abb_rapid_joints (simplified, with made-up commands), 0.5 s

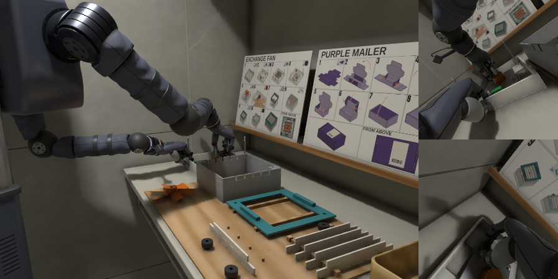R joints 42 18 -42 67 13 -72 55, 660 -205 839, -8 4 -100, 91 -41 -9, 17, tips 15 30 124, 24 62 125, 6 63 125, -10 40 61, -21 40 55. L joints 11 -6 -49 79 -43 -36 54, 522 -137 823, 47 -19 -86, -81 29 -50, 0, tips 13 -51 119, 16 -62 124, 7 -45 63, -10 -43 56, -22 -42 51. Torso joints 771. Base. Camera -427 -875 1189, 81 54 -22, 55 -83 -3
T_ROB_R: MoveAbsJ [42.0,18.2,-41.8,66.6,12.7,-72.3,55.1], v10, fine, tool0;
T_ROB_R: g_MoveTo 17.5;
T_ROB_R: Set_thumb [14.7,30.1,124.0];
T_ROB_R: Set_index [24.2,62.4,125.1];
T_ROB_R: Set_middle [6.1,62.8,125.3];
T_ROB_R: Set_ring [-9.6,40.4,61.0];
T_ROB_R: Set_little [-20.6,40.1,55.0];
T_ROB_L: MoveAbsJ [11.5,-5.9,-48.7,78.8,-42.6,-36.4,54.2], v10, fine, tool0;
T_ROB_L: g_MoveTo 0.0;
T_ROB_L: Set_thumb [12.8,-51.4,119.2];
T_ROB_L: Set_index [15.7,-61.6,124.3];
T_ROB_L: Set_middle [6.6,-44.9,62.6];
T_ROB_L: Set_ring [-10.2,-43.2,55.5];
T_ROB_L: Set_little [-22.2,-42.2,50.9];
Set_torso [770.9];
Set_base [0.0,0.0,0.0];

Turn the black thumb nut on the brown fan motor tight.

T_ROB_R: MoveAbsJ [43.8,11.7,-39.0,59.9,2.9,-81.4,72.8], v60, fine, tool0;
T_ROB_R: g_MoveTo 23.3;
T_ROB_R: Set_thumb [15.2,26.2,124.1];
T_ROB_R: Set_index [24.1,65.2,124.9];
T_ROB_R: Set_middle [6.1,66.6,125.4];
T_ROB_R: Set_ring [-9.6,40.4,61.4];
T_ROB_R: Set_little [-20.6,39.1,55.0];
T_ROB_L: MoveAbsJ [11.9,-6.3,-48.6,76.9,-42.7,-35.9,54.6], v20, fine, tool0;
T_ROB_L: Set_thumb [25.8,-80.0,99.4];
T_ROB_L: Set_index [30.7,-8.2,82.6];
T_ROB_L: Set_middle [6.5,-44.9,62.6];
T_ROB_L: Set_ring [-10.4,-43.5,55.3];
T_ROB_L: Set_little [-21.8,-42.3,51.0];
